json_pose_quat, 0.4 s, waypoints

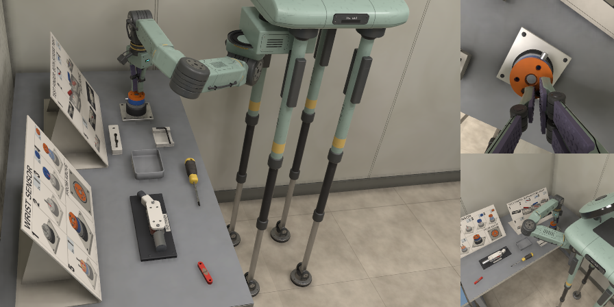R 563 -107 101, 0 0 -100, 50 -87 0, 6. Base. Camera 815 1570 1075, -28 -76 -59, -96 27 11
{"arm": {"position": [0.563, -0.107, 0.101], "rotation": [0.002, 0.967, 0.257, 0.000], "gripper": 0.006}, "base": [0.000, 0.000, 0.000]}

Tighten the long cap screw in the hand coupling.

{"arm": {"position": [0.565, -0.106, 0.101], "rotation": [0.001, 0.974, -0.225, 0.000], "gripper": 0.007}}
